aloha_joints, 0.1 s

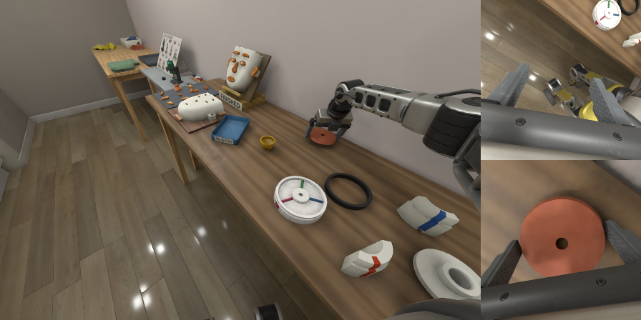R joints 85 44 -98 45 -89 65 19, 614 -444 28, 25 -7 -97, -28 -96 0, 110. L joints 128 74 -62 122 -44 101 29, 255 222 400, 30 -44 -85, -66 -74 14, 80. Torso joints 411. Base. Head -10 44. Camera 121 -14 428, 71 -13 -69, -17 -98 0
[2.230, 1.297, -1.089, 2.128, -0.776, 1.760, 0.506, 0.73, 1.480, 0.760, -1.711, 0.779, -1.559, 1.130, 0.327, 1.00, 0.411, 0.000, 0.000, 0.000, -0.175, 0.768]

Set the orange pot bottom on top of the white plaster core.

[2.230, 1.297, -1.089, 2.128, -0.776, 1.760, 0.506, 0.73, 1.482, 0.763, -1.711, 0.786, -1.560, 1.132, 0.330, 1.00, 0.411, 0.000, 0.000, 0.000, -0.175, 0.767]
